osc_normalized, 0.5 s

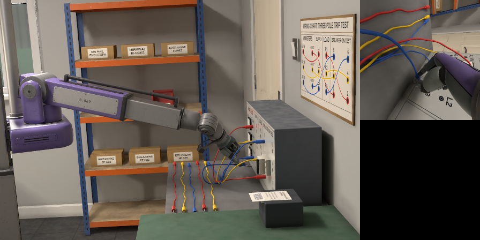R 752 -288 865, 57 -34 -75, 33 93 -17, 0, tips 16 40 122, 16 62 122, 7 32 70, -8 28 64, -17 31 57. Base. Camera -71 -1974 1391, 32 93 -18, 94 -34 -5

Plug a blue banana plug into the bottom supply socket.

[0.005, -0.003, -0.002, 0.000, 0.004, 0.003, 1.00, -0.006, -0.038, 0.019, -0.001, 0.041, 0.007, 0.000, 0.007, 0.020, 0.005, 0.008, 0.018, -0.002, -0.001, 0.015, 0.000, 0.000, 0.000]
